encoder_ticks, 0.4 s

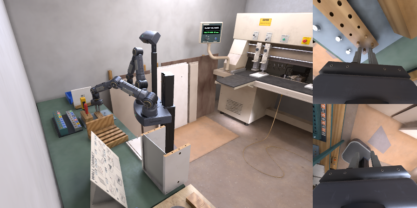R joints 64 0 -1 137 -19 26 -4, 153 -418 82, 0 0 -100, -71 -71 0, 34. L joints -38 79 -4 48 -14 66 108, 529 -163 49, 0 0 -100, 90 -43 0, 20. Torso joints 577. Base. Camera 396 1665 946, -23 -87 -43, -97 26 -1
2775,2052,2039,3605,1829,2345,2008,34,1616,2948,2005,2591,1894,2801,3277,20,577,0,0,2048

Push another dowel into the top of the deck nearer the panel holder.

2775,2052,2039,3605,1829,2345,2007,34,1616,2948,2005,2592,1894,2800,3277,0,577,0,0,2048
